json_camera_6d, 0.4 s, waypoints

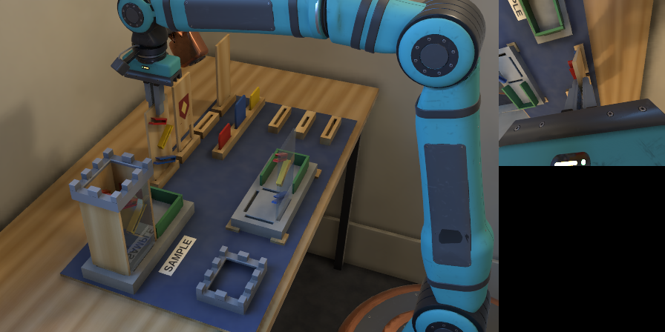R -199 -125 1241, 0 80 60, -93 -23 30, 5. Camera 842, 0 -80 -60
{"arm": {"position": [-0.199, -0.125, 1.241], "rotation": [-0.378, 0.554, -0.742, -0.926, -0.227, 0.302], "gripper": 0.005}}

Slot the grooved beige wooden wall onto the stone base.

{"arm": {"position": [-0.198, -0.147, 1.225], "rotation": [-0.378, 0.552, -0.743, -0.926, -0.228, 0.302], "gripper": 0.000}}
